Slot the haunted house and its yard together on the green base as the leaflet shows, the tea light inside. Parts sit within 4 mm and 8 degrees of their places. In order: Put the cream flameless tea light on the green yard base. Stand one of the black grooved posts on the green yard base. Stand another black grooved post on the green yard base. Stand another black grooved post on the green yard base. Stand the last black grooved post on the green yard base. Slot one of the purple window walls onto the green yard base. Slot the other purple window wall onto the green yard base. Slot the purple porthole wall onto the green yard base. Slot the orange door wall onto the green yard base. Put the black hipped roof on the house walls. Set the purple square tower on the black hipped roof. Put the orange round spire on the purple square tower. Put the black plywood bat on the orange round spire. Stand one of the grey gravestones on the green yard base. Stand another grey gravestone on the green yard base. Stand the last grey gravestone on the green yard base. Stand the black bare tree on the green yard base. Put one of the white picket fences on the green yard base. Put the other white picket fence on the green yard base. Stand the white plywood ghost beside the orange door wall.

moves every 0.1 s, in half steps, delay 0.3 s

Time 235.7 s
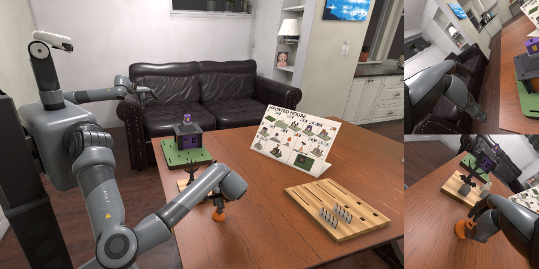C525 R516656415498600505486495599028t517526623i526572625m506570624r487540566e451617341 L419599584523594526437535431096t517513622i529394623m506393625r482393621e306583534

hold
Rt500506500i500495500m500495500
hold
Rt500506500i500495500m500495500
Rt500504500i500495500m500495500
Rt500504500i500495500m500495500
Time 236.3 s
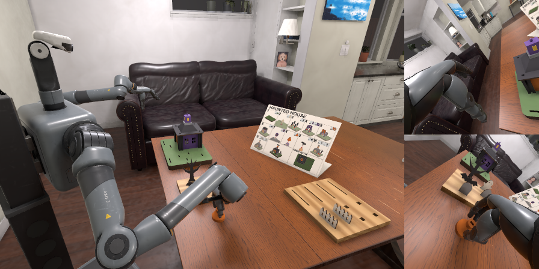C525 R516657415498600505486495599032t517523624i526571625m506571625r487540567e451618341 L419599584523594526437535431096t517513622i529394623m506393625r482393621e306583534

Rt500504500i499495500m500495500
Rt500501500i500499500m500499500
Rt501514496i499493498m500494498r500500498
Rt503527489i499487495m500488494r500500497
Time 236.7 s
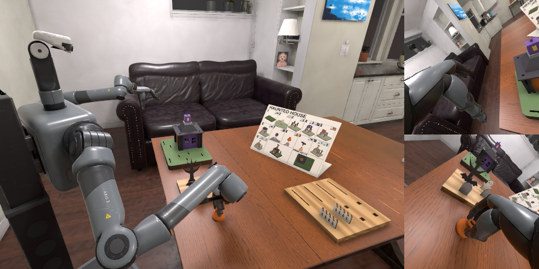C525 R516657415498600505486495599019t517529624i525565625m506565625r487540567e451618341 L419599584523594526437535431096t517513622i529394623m506393625r482393621e306583534

Rt504536483i499481492m500483491r500500497
Rm500482491r500500497
Rt504531486i499482493r500500497
Rt504525490i499486495m500484492r500500497
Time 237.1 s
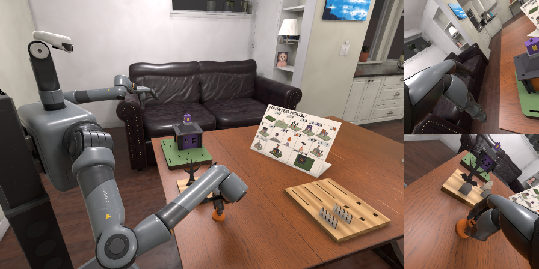C525 R516657415498600505486495599015t517532623i525563625m506564625r487540565e451618341 L419599584523594526437535431096t517513622i529394623m506393625r482393621e306583534

Rt505528488i499484494m500482491r500500497
Rt506532486i499482494m500481491r500500497
R500494500t505527489i499485495m500483492
R500482500r500501498
